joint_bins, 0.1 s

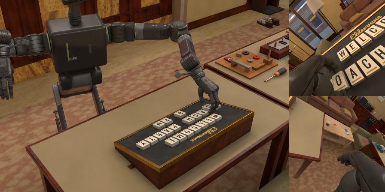R joints 125 88 -82 132 -95 93 -130, 367 -359 216, -1 0 -100, 99 -15 -1, 96, tips 15 -12 123, 21 106 124, 4 106 125, -13 107 122, -28 104 102. L joints 107 66 -104 87 54 -48 55, 634 465 90, 23 9 -97, -92 -29 -25, 40, tips 15 -17 124, 24 -72 125, 7 -72 125, -10 -42 56, -22 -42 51. Torso joints 206. Base. Camera 1721 -274 996, -78 30 -55, 36 93 0

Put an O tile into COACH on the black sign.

128 128 128 128 128 128 128 255 128 128 128 128 128 128 128 128 128 128 128 128 128 128 128 127 127 128 127 128 129 128 68 128 128 128 128 128 128 128 128 128 128 128 128 128 128 128 128 128 128 128
